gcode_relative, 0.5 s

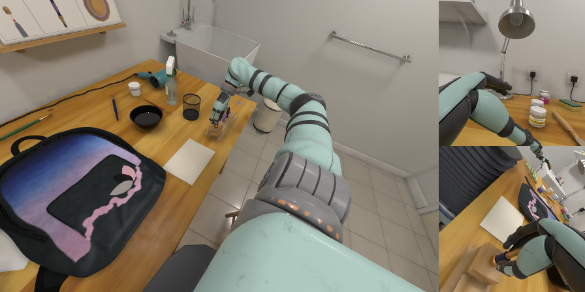R 388 -523 94, 0 0 -100, 1 100 0, 19, tips 12 24 105, 20 55 105, 5 55 105. L 341 449 119, 74 -52 -43, -67 -62 -41, 81, tips 13 10 103, 18 -89 104, 3 -89 105. Base. Head -55 43. Camera 151 -69 532, 26 -60 -76, -80 -57 18

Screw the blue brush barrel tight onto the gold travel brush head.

T1 G91 G1 X0.3 Y0.1 Z-0.1 A0.0 B0.0 C0.0 S0.0
T1 M100 (thumb) -0.1 10.2 -1.9
T1 M100 (index) -1.0 -7.8 -0.1
T1 M100 (middle) 0.0 -7.7 -1.1
T2 G91 G1 X0.3 Y0.0 Z-0.2
